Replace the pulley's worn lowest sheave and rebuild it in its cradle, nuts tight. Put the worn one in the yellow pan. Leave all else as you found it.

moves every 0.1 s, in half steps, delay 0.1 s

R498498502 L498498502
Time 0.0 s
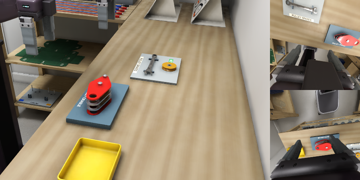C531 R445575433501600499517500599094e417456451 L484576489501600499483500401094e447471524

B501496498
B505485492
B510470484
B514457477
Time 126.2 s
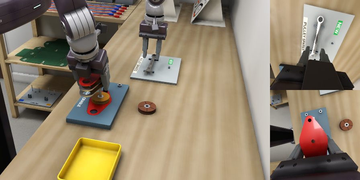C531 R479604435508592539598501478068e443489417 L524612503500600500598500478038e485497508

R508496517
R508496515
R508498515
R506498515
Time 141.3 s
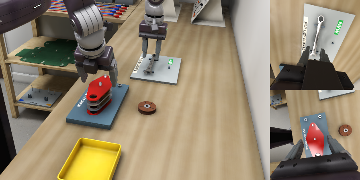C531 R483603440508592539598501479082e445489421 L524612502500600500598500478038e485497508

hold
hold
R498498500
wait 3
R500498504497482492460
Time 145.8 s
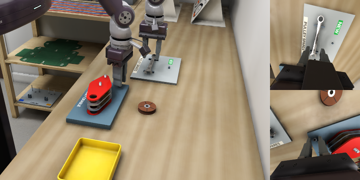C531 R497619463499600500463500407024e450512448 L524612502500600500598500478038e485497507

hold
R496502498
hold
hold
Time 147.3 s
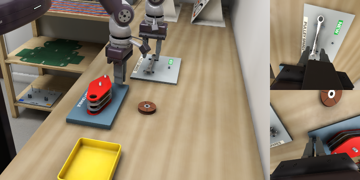C531 R497615463500600501465501406012e449508448 L524612502500600500598500478038e485497507

R470438464500490500500
R455460444500488500500
R444484431500488502500
R444498431500490502500
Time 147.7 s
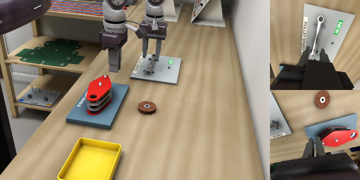C531 R491603456501600501472501404012e444496443 L524612502500600500598500478038e485497507

R453500442498492502500
R465500457498494502500
R475500471500496500500
R486500486500498500500
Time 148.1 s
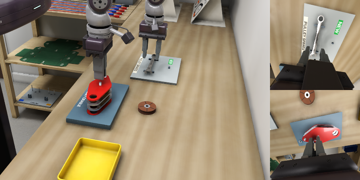C531 R482603444500600500478500403012e440491436 L524612502500600500598500478038e485497508

R493498495
hold
hold
hold
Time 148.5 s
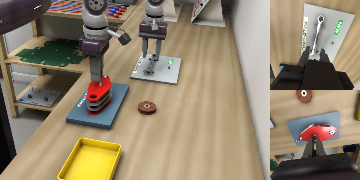C531 R481603442500600500479500402012e439490435 L524612502500600500598500478038e485497507

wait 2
R504502497
R511504493
R511506495
R508506497
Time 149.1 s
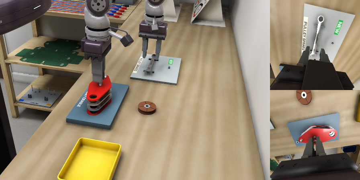C531 R482604441499600500479500402012e440491435 L524612502500600500598500478038e485497507

R502508498
R498508500
R498508500
R498506500
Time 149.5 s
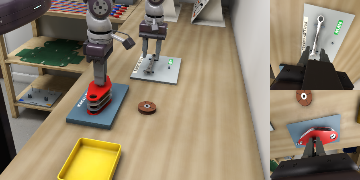C531 R483606441499600500479500402012e441493435 L524612502500600500598500478038e485497507

hold
R498502498
hold
hold
R498502498500548500500
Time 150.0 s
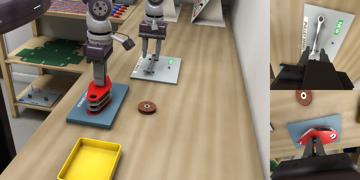C531 R483606441499600500479500402012e442493435 L524612502500600500598500478038e485497507

R498502498500596500500
R498502500498618500500
R498502500498620500500
R498502500498620500500
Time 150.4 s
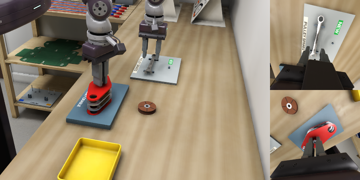C531 R483606441500600501430500428012e442493435 L524612502500600500598500478038e485497507

R500502500498620500500
R500502500498620500500
R500502498498620500500
R500502498498620500500
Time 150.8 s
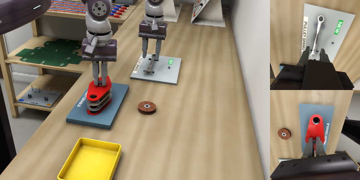C531 R483606441500600501400500508012e442493435 L524612502500600500598500478038e485497507

R500502498498620500500
R500502498498618500500
R500502498498620500500
R500502498498620500500
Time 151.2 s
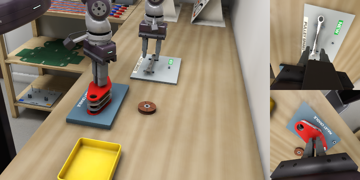C531 R483606441501600500442500582012e442493435 L524612502500600500598500478038e485497507

R500502498498620500500
R500502498498618500500
R498502498498620500500
R498502498498622500500
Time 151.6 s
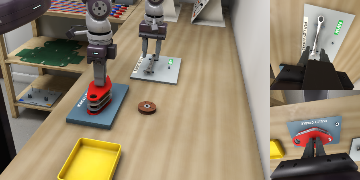C531 R483606441500600500525500597012e443493435 L524612502500600500598500478038e485497507

R498502498498620500500
R498502498498620500500
R498502498498620500500
R498502498498620500500
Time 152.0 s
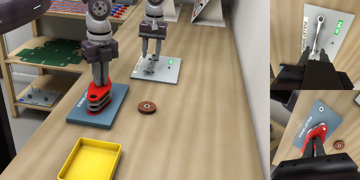C531 R483607442500600500591500542012e443493436 L524612502500600500598500478038e485497507

R498502498500620500500
R498502498500620500500
R498502498498622502500
R498502498498620502500
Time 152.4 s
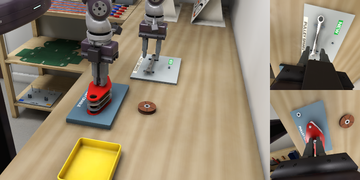C531 R483607442500600500590500457012e443492435 L524612502500600500598500478038e485497507

R498502498500612500500
R498502498500572500500
R498502498500528500500
hold
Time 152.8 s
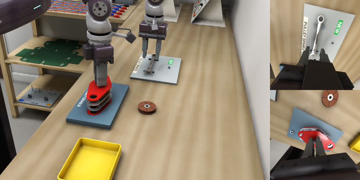C531 R483607441500600500538500408012e443492435 L524612502500600500598500478038e485497507

hold
R498502498500498500510
R498502498500494500500
R498502498500488500500
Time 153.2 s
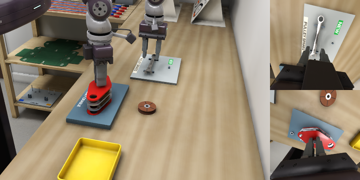C531 R483607441500600500536500407014e443492435 L524612502500600500598500478038e485497507

R498498500500480500500
R496498500500466500500
R496498500500448500500
R496498500502420500500
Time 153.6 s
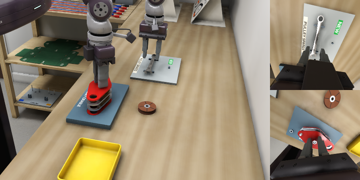C531 R483607441500600500550500414022e444493436 L524612502500600500598500478038e485497507

R498498500502394500500
R498498500502380500500
R498498500502380500500
R496498500502380500500
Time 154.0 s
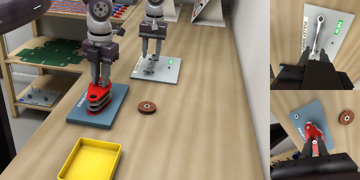C531 R483607441499600500595501468022e444493436 L524612502500600500598500478038e485497507

R496498498502378498500
R498498498502380498500
R498498500500380500500
R498498500500378500500
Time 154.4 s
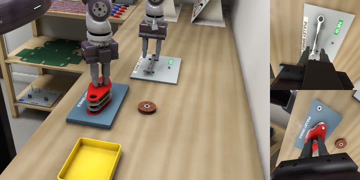C531 R483607441500600500584500554022e444492435 L524612502500600500598500478038e485497507

R498498500502378500500
R498498500502380500500
R496498500502378500500
R496498500500378500500
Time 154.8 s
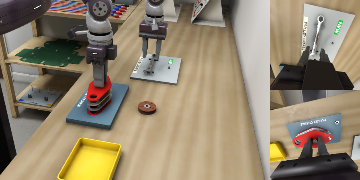C531 R483607441500600500511500599022e444492436 L524612502500600500598500478038e485497507

R498498498500378498500
R498498500502378500500
R496498500502378500500
R498498500502380500500
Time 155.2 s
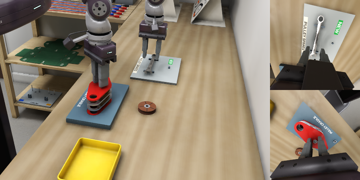C531 R483607441500600500428500570022e444492436 L524612502500600500598500478038e485497507

R498498498500380498500
R498498498500378498500e494506499 Le502502500
R496498500500380500500
R496498500502380500500
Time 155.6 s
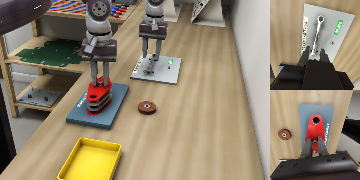C531 R483607441500600500401500488022e443492435 L524612502500600500598500478038e485497507

R498498500502386500500
R498498500500426500500
R498498500500472500500
hold
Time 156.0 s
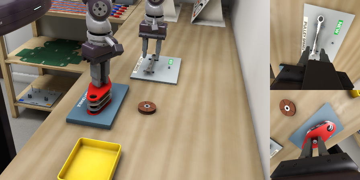C531 R483607441500600500435500424022e443492436 L524612502500600500598500478038e485497507

hold
hold
hold
R498498500500506498478
R498498500500514498500
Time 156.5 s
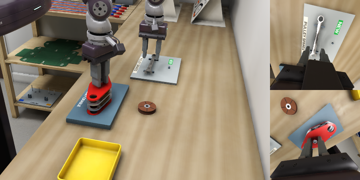C531 R483607441499600500437500422022e443492435 L524612502500600500598500478038e485497507

R498498500500534500500
R498498500500558500500
R498498500498588500500
R498498500498610500500
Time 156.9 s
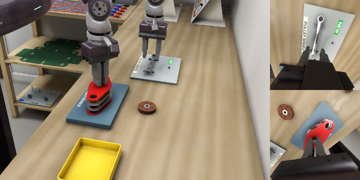C531 R483607441500600501420500440012e443492435 L524612502500600500598500478038e485497507

R498498500498618500500
R498498500498622500500
R498498500498620500500
R498498500500622500500
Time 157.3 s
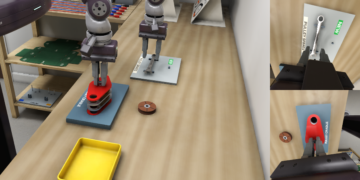C531 R483607441500600500402500520012e443492436 L524612502500600500598500478038e485497507

R498498500500620500500
R498498500498622500500
R498498500498622500500
R498498500498624500500
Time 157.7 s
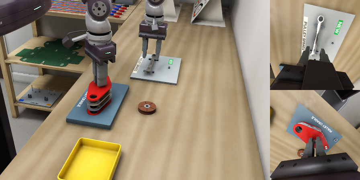C531 R483607441500600500454500589012e444492436 L524612502500600500598500478038e485497507

R498498500498622500500
R498498500498622500500
R498498500498622500500
R496500500498622500500
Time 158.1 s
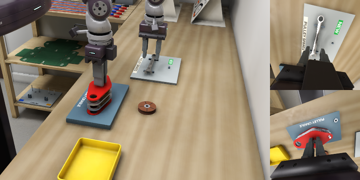C531 R483607442500600500542500591012e444492436 L524612502500600500598500478038e485497507

R496500500498622500500
R496498500498620500500
R498498500500622502500
R498498500500622502500
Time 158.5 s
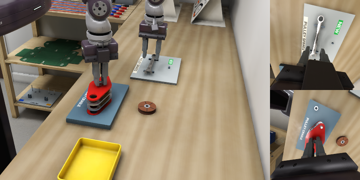C531 R483607442500600500597500524012e444492436 L524612502500600500598500478038e485497507

R498500500498622500500
R496500500498622500500
R498500500498624500500
R498498500500614500500
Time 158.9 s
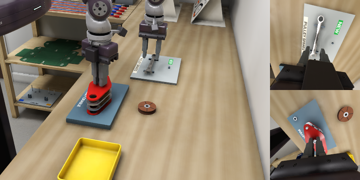C531 R483607442500600500579500439012e444492436 L524612502500600500598500478038e485497507

R498498500500572500500
hold
R498498500500504500500
hold
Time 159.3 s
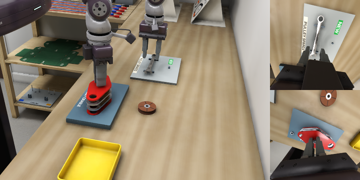C531 R483607442500600500536500407012e444491436 L524612502500600500598500478038e485497507

hold
R498498500500498502510
R498498500500494500500
R498498500500488500500
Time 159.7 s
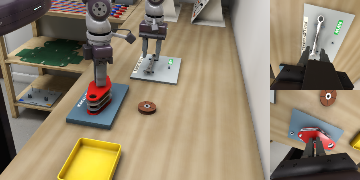C531 R483607442500600500536500407014e444492436 L524612502500600500598500478038e485497507

R496498500500480500500
R498498500500466500500
R498500500500448500500
R498500500502418500500
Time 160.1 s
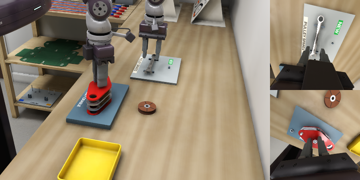C531 R483607442500600500550500413022e444491436 L524612502500600500598500478038e485497507

R498498498502394500500
R496498498502382500500
R496498500502378500500
R498498500502380500500
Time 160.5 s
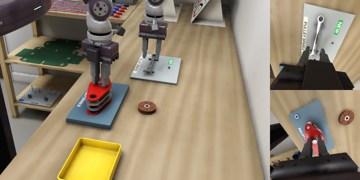C531 R483607442499600500595501468022e445492436 L524612502500600500598500478038e485497507

R498498500500378498500
R498500500502378498500
R496500498502378500500
R496498498500380500500
